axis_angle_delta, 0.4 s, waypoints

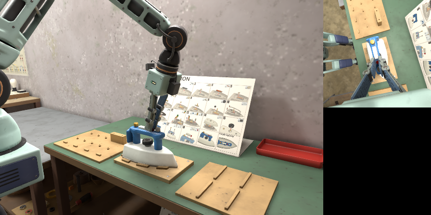R 427 -155 982, -1 34 -94, 100 3 0, 11. Base. Camera -101 -629 1204, 75 62 -23, 63 -78 -2

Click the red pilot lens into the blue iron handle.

position: 0.1 -0.1 0.3; rotation: -0.53 0.80 0.27 0.1; gripper: 0.0
base: 0.0 0.0 0.0
